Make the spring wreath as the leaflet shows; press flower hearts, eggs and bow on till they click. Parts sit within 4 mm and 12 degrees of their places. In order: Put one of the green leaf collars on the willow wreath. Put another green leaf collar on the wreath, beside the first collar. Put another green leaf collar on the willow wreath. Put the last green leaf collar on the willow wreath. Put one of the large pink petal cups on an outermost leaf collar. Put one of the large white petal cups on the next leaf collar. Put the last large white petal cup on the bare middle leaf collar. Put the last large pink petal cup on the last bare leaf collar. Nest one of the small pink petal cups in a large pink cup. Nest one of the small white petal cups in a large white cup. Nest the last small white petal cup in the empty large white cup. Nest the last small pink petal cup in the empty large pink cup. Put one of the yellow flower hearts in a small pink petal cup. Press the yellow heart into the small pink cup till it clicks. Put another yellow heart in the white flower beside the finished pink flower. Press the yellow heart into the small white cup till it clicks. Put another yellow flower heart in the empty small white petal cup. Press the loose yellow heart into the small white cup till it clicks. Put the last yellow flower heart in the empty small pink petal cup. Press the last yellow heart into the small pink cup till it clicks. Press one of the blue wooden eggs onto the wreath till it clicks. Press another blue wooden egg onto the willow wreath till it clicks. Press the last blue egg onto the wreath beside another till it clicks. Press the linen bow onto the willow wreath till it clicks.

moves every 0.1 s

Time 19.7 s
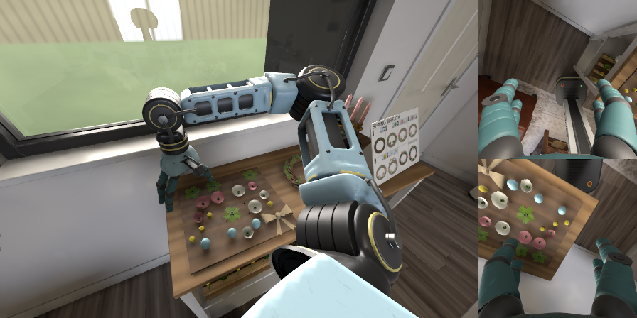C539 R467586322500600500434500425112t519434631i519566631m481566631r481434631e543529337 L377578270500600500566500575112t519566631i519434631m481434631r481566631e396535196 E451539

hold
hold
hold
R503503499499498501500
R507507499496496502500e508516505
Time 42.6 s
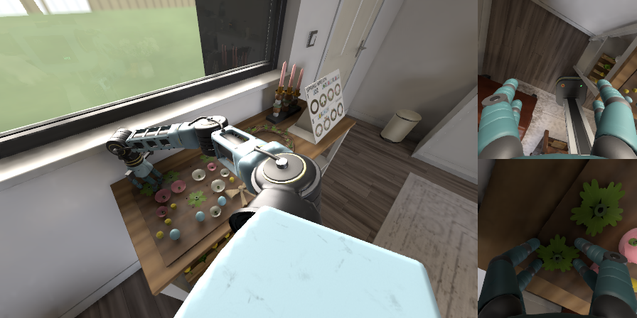C545 R410639349500600501598500478050t519467631i519533631m481533631r481467631e486570340 L370575230500600500539500592112t519566631i519434631m481434631r481566631e410532166 E433545

hold
Rt500505500i500495500m500495500r500505500
Rt500505500i500495500m500494500r500505500
Rt500505500i500495500m500494500r500505500
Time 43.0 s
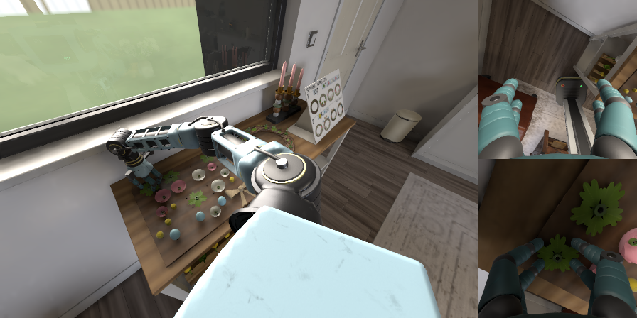C545 R410639349500600501598500478037t519473631i519527631m481527631r481473631e486570340 L370575230500600500539500592112t519566631i519434631m481434631r481566631e410532166 E433545

Rt500505500i500495500m500494500r500505500
Rt500505500i500495500m500494500r500505500
Rt500505500i500495500m500494500r500501500
Rt500505500i500495500m500494500
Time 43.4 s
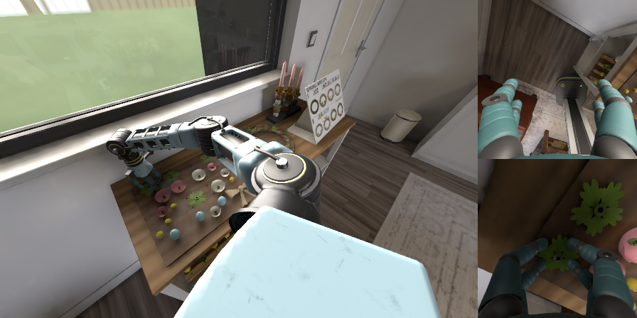C545 R410639349500600500598500478025t519480631i519521631m481522632r481475632e486570340 L370575230500600500539500592112t519566631i519434631m481434631r481566631e410532166 E433545

Rt500505500i500495500m500494499
Rt500505500i500495500m500493499
Rt500505500i500495500m500494499
Rt500505500i500495500m500495500
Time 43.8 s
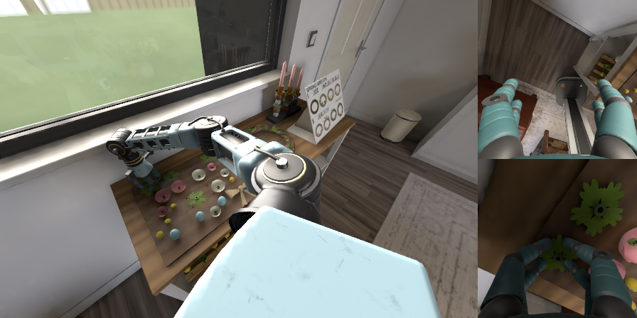C545 R410639349500600500598500478014t519486631i519516631m481515631r481474631e486570340 L370575230500600500539500592112t519566631i519434631m481434631r481566631e410532166 E433545

Rt500505500i500495500m500496500
Rt500505500i500495500m500496500
Rt500505500i500495500m500495500
Rt500505500i500495500
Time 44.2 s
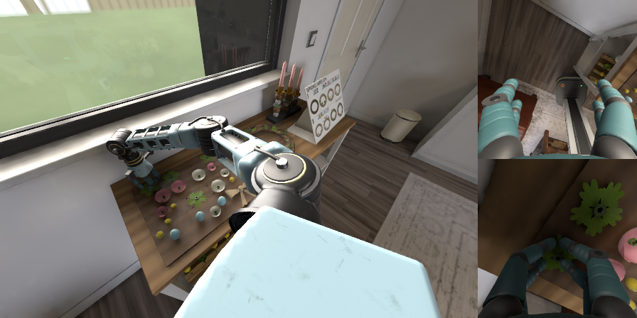C545 R410639349500600500598500478003t519491631i519510631m481512631r481474632e486570340 L370575230500600500539500592112t519566631i519434631m481434631r481566631e410532166 E433545

Rt499500500i500495500m500501500
Rt500499500i500495500m500501500
Rt500504499i500497499m500496499r500505499
Rt500508497i500494496m500491496r500510497
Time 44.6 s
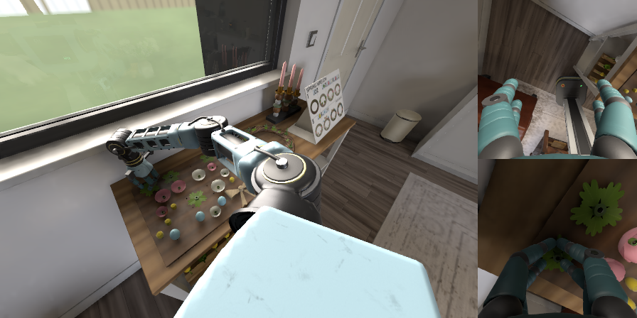C545 R410639349500600500598500478000t519491632i519506631m481511631r481475632e486570340 L370575230500600500539500592112t519566631i519434631m481434631r481566631e410532166 E433545

Rt500511495i500490494m500486494r500515495
hold
R502494499r500514496
R502486500t500509496
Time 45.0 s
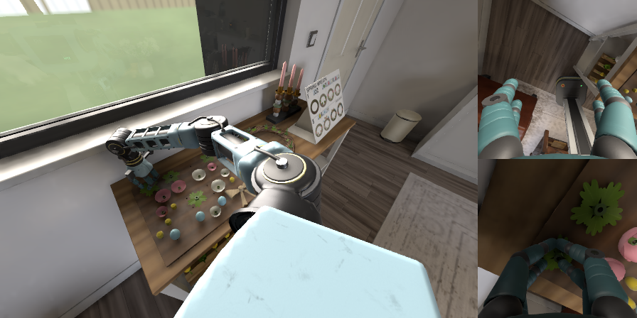C545 R410638349500600500598500478000t519493631i519504629m481509630r481476631e486570340 L370575230500600500539500592112t519566631i519434631m481434631r481566631e410532166 E433545

R502474500
R501464500
R501462499m500488495
R501468499
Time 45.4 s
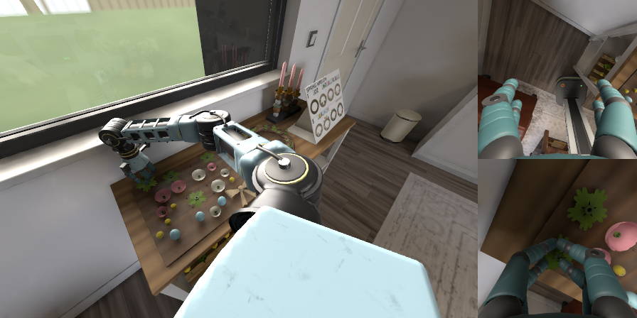C545 R410628349500600501598500478000t519494631i519505629m481510630r481478631e487567342 L370575230500600500539500592112t519566631i519434631m481434631r481566631e410532166 E433545

R501479499
hold
hold
hold
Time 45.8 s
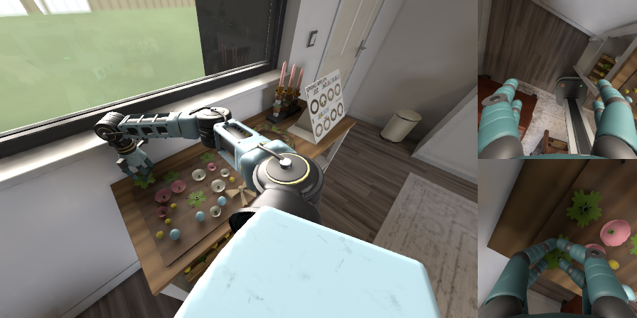C545 R411624349500600501598500478000t519494631i519505629m481510631r481478631e487565342 L370575230500600500539500592112t519566631i519434631m481434631r481566631e410532166 E433545

R501499499
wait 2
R499507498
R498515498
R498524498
R498529498
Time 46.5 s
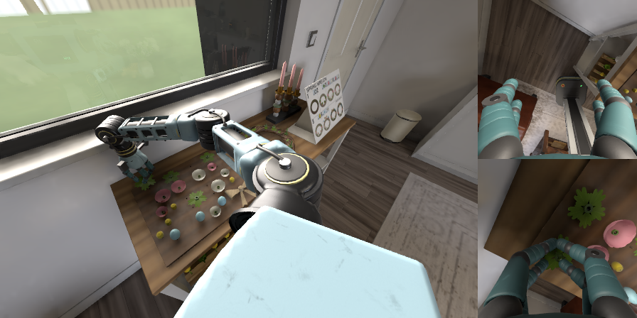C545 R410628349500600500598500478000t519494631i519505629m481510631r481478631e486566341 L370575230500600500539500592112t519566631i519434631m481434631r481566631e410532166 E433545

R500529498
R500525498
R501519499
R501513499
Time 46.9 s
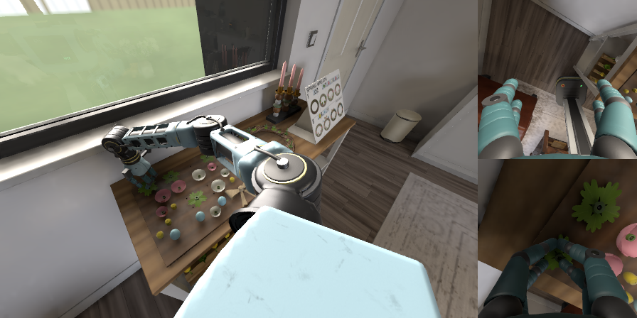C545 R409637349500600500598500478000t519494631i519505629m481510631r481478631e485569340 L370575230500600500539500592112t519566631i519434631m481434631r481566631e410532166 E433545

R501507500
hold
hold
hold
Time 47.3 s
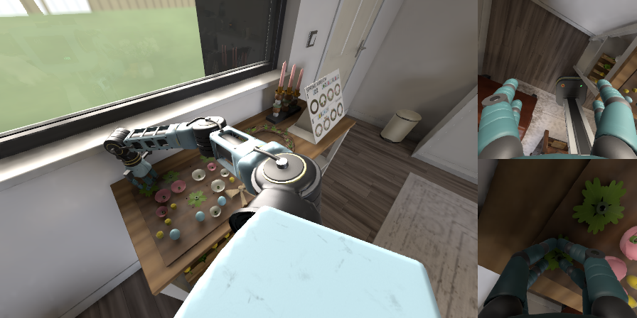C545 R409638349500600500598500478000t519493631i519505629m481510630r481478631e484570339 L370575230500600500539500592112t519566631i519434631m481434631r481566631e410532166 E433545

hold
Rt500500499i500500499m500496498r500507498
R501501499t500485501i500516502m500511501r500497500
Rt500475501i500526502m500522501r500490501
Rt500476500i500525501m500525501r500488500
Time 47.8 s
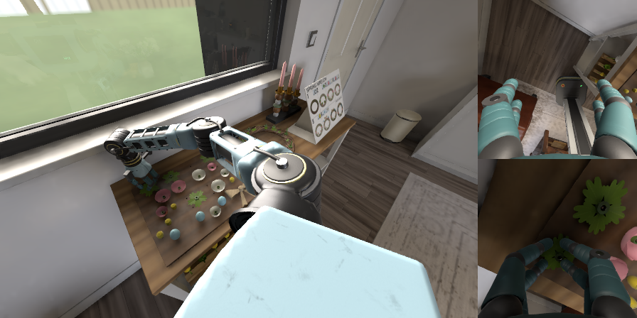C545 R409639349500600500598500478019t519481632i519516631m481517631r481475631e485570339 L370575230500600500539500592112t519566631i519434631m481434631r481566631e410532166 E433545

Ri500517500m500518500r500491500
hold
Rm500502500r500499500
hold
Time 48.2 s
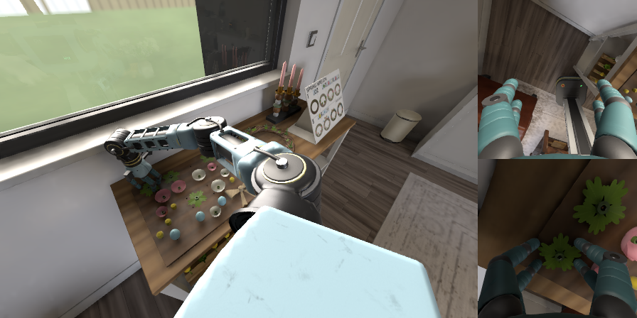C545 R409639349500600501598500478050t519467631i519533631m481534631r481467631e485570339 L370575230500600500539500592112t519566631i519434631m481434631r481566631e410532166 E433545

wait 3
R501498499
R501497499
R501495499
R501487499
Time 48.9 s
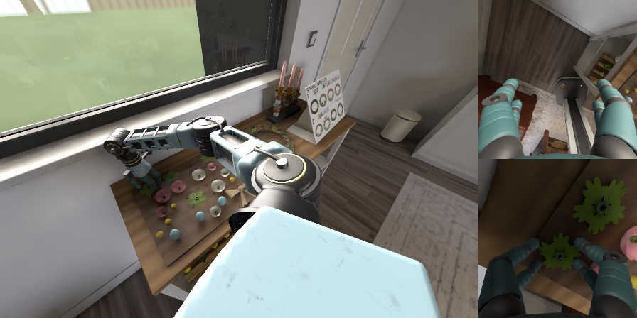C545 R409638349500600501598500478050t519467631i519533631m481533631r481467631e485570339 L370575230500600500539500592112t519566631i519434631m481434631r481566631e410532166 E433545

R501478500499501500500
R501475500499507500500
R501478499500513500500
R501485499500519500500
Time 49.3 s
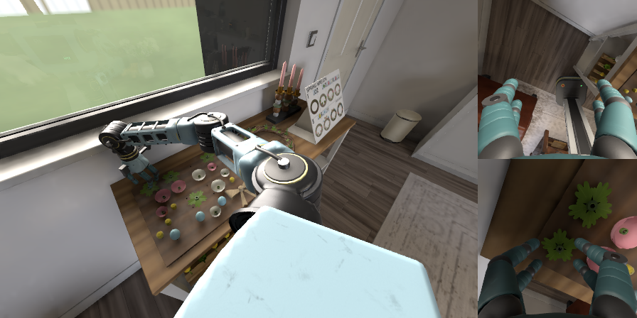C545 R409631349500600500595500470050t519467631i519533631m481533631r481467631e486568341 L370575230500600500539500592112t519566631i519434631m481434631r481566631e410532166 E433545

R501490499500522500500
R501493499500524500500
R501495499500525500500
R501495499500525500500
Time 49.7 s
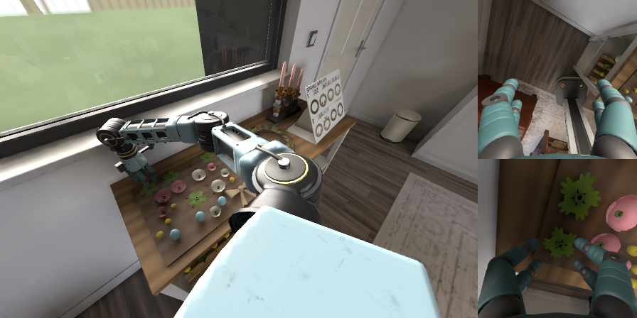C545 R409629349500600500585500447050t519467631i519533631m481533631r481467631e486567341 L370575230500600500539500592112t519566631i519434631m481434631r481566631e410532166 E433545

R501495499500525500500
R502495499500525500500
R502495499500525500500
R503496498500525500500
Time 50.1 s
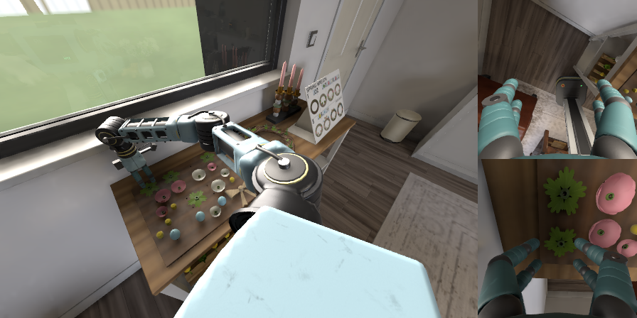C545 R410628349500600500567500426050t519467631i519533631m481533631r481467631e486567341 L370575230500600500539500592112t519566631i519434631m481434631r481566631e410532166 E433545

R503496498500525500500
R503497497500525500500
R504498497500525500500
R504499496500525500500
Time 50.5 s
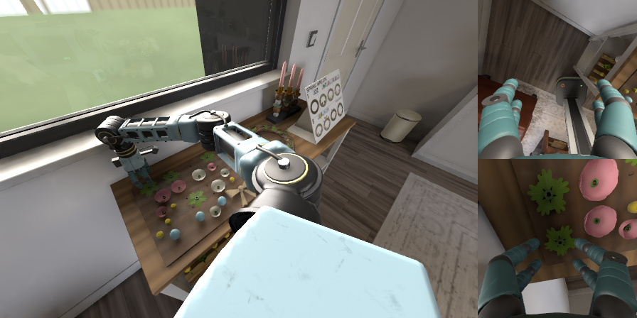C545 R410627348500600500544500410050t519467631i519533631m481533631r481467631e487567341 L370575230500600500539500592112t519566631i519434631m481434631r481566631e410532166 E433545

R504499496500525500500
R504499496500525500500
R504499496500525500500
R505500496500524500500
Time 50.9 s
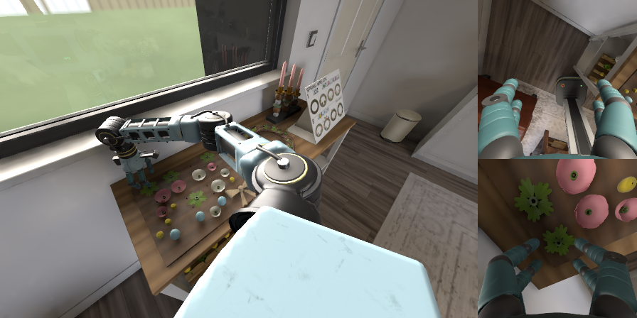C545 R411627347500600500518500402050t519467631i519533631m481533631r481467631e488567342 L370575230500600500539500592112t519566631i519434631m481434631r481566631e410532166 E433545

R505500495500521500500
R504500496500514500500
hold
hold
